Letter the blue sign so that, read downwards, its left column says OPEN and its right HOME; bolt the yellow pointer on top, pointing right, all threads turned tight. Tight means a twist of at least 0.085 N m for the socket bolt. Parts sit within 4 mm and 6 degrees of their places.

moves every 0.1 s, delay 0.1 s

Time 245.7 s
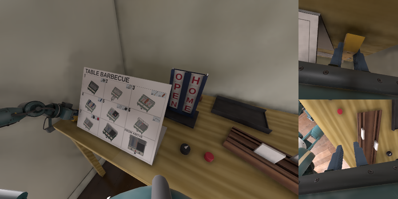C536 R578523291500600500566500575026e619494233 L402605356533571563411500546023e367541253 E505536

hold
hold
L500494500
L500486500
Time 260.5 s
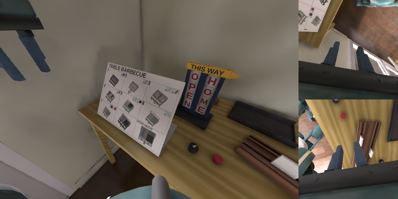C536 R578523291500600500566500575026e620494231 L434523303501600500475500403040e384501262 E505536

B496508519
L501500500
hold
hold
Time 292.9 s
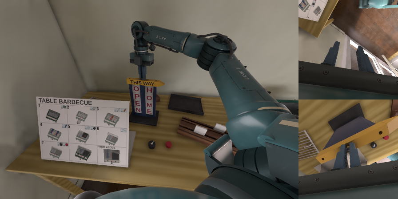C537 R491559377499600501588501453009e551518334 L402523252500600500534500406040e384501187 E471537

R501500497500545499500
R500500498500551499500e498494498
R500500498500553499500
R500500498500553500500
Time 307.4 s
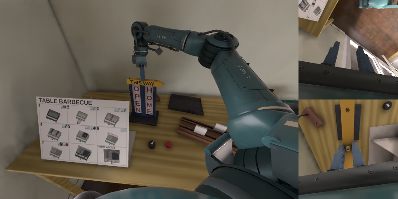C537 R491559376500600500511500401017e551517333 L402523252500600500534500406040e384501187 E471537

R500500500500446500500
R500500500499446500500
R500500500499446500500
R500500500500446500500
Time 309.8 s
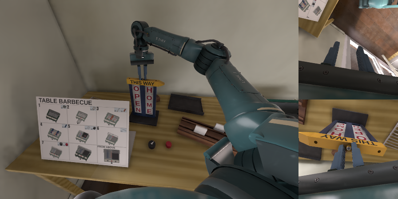C537 R491559376500600499403500474013e550523335 L402523252500600500534500406040e384500187 E471537

R501500501501551500500
R501500501500554500500
R501500501501555499500
R501500500501552499500
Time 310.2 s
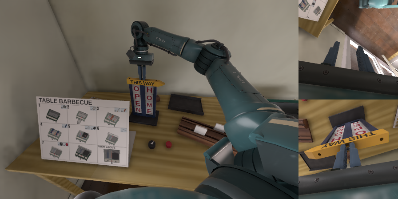C537 R491559376499600500406500535009e551523335 L402523252500600500534500406040e384500187 E471537

R502500500501539500500e501496500
R502500500501526499500
R502500500500520499500
R502500500500518499500
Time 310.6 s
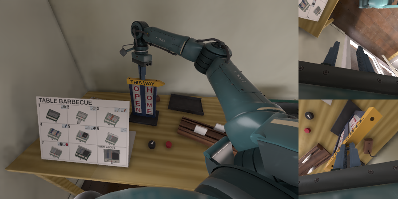C537 R491559376499600500443500582009e551522335 L402523252500600500534500406040e384500187 E471537

R502500500501518499500
R502500500501520499500
R502500500501533499500
R503500500501547500500
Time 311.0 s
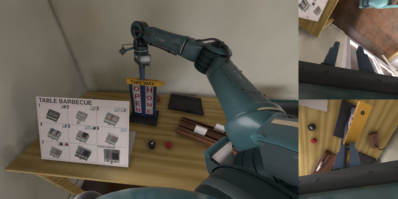C537 R491559376499600500468500595009e551522335 L402523252500600500534500406040e384500187 E471537

R503500500501553499500
R503500499501554499500e502494498
R503500499501554499500
R502500499501554499500
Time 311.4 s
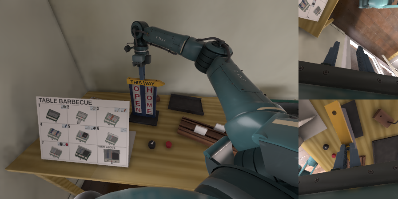C537 R491559376499600500541501591009e551521335 L402523252500600500534500406040e384500187 E471537

R502500499501554499500
R502500498501554499500
R502500498501555499500
R502500498500554499500
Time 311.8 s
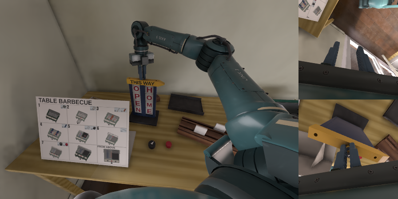C537 R491559377499600500595501533009e551520334 L402523252500600500534500406040e384500187 E471537

R502500498500554499500
R502500498500554499500e500493498
R501500498500554499500
R501500498500554499500
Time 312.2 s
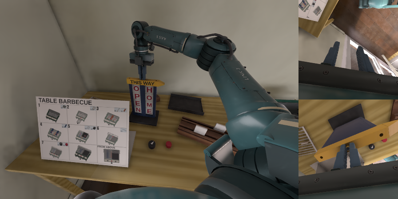C537 R491559377499600500588501453009e551518334 L402523252500600500534500406040e384500187 E471537

R501500498500554499500
R501500498500554499500
R500500499500555499500
R500500500500484500500
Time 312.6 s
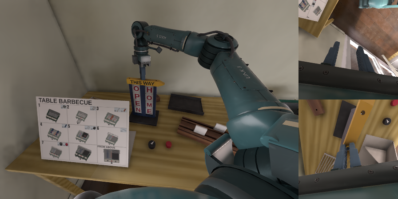C537 R491559376499600500527500404009e551517333 L402523252500600500534500406040e384500187 E471537

hold
hold
hold
hold
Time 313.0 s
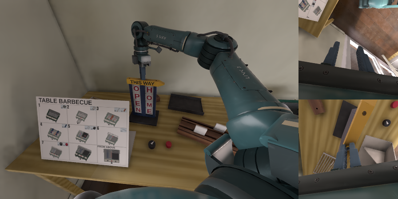C537 R491559377499600500540501408009e551517334 L402523252500600500534500406040e384500187 E471537

R500500500500508500500
R500500500500515500500
R500500500500519500500
R500500500500518500500
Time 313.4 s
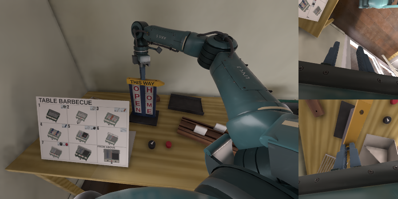C537 R491559377499600500530500405009e551517334 L402523252500600500534500406040e384500187 E471537

R500500500500511500500
hold
hold
R500500500500501500532
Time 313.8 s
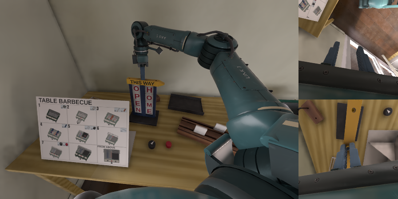C537 R491559377499600500515500401009e551517334 L402523252500600500534500406040e384500187 E471537

hold
hold
hold
hold
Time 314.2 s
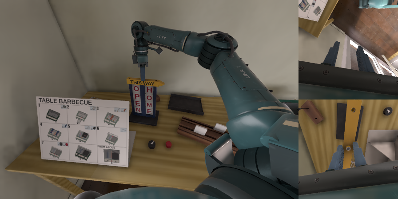C537 R491559377499600500514500401027e551517334 L402523252500600500534500406040e384500187 E471537

hold
R500499500
R500494500
R500489500
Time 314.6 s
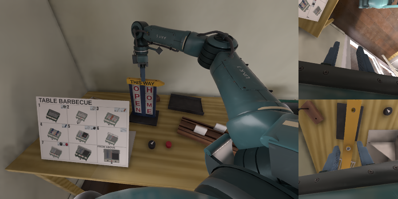C537 R491559377499600500514500401041e551517334 L402523252500600500534500406040e384500187 E471537

R500483499
R499479496
R499479489
R499483482
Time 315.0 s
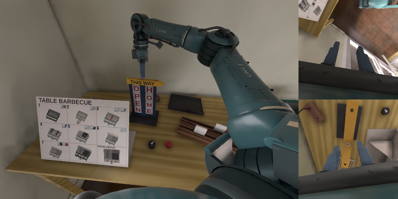C537 R491552376499600500514500401041e550514333 L402523252500600500534500406040e384500187 E471537

R499487475
R498489471
R498491476
R499494485
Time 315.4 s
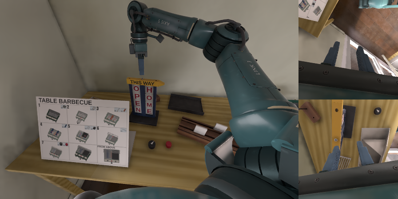C537 R490545366499600500514500401041e554511331 L402523252500600500534500406040e384500187 E471537

R500497494500500500500
R500499499
hold
hold
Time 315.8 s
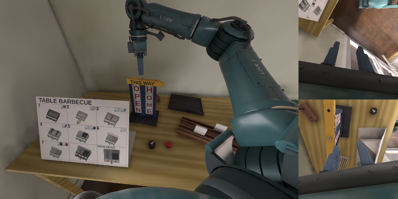C537 R490544362499600501514501401041e555510330 L402523252500600500534500406040e384500187 E471537

hold
hold
hold
hold
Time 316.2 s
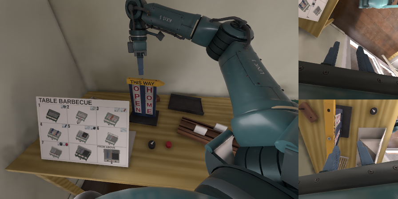C537 R490544362499600501514501401041e555510330 L402523252500600500534500406040e384500187 E471537

hold
hold
hold
hold
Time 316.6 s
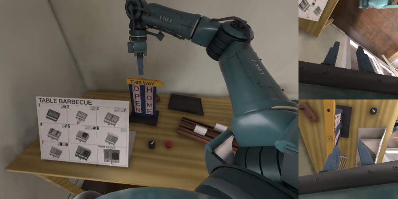C537 R490544362499600501514501401041e555510330 L402523252500600500534500406040e384500187 E471537

done
